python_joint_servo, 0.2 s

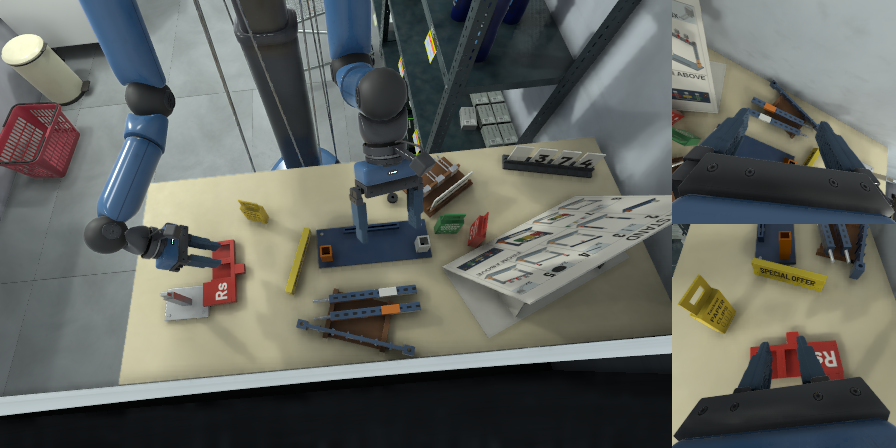R joints 9 13 79 41 -98 73, 512 -141 87, 0 66 -75, 98 15 13, 36. L joints 6 4 128 2 -90 -165, 552 260 286, 67 4 -74, 27 -94 20, 94. Torso joints 832. Base. Camera 774 187 848, -39 -3 -92, 6 100 -6
right.servo_j([0.165, 0.232, 1.374, 0.715, -1.707, 1.269])
right.gripper.move(0.036)
left.servo_j([0.113, 0.077, 2.230, 0.040, -1.577, -2.882])
left.gripper.move(0.094)
torso.move(0.832)
base.move(0.000, 0.000, 0.000)

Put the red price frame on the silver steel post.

right.servo_j([0.156, 0.257, 1.270, 0.725, -1.695, 1.341])
left.servo_j([0.114, 0.077, 2.232, 0.041, -1.577, -2.882])
